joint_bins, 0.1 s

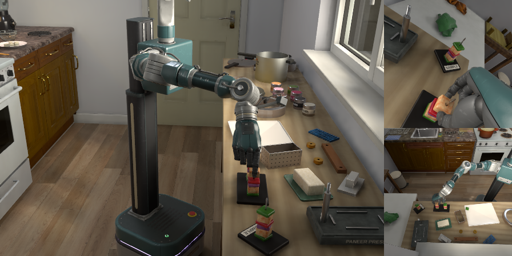R joints 108 42 -121 47 79 -66 73, 719 -474 951, 9 5 -99, 47 -88 0, 13, tips 16 27 124, 15 66 125, 7 45 62, -10 43 56, -22 42 51. Torso joints 587. Base. Camera 1142 -1424 1500, -51 77 -38, 83 56 1

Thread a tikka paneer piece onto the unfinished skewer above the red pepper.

127 128 128 128 128 129 129 1 128 128 128 128 128 128 128 128 128 128 128 128 128 128 128 128 128 128 128
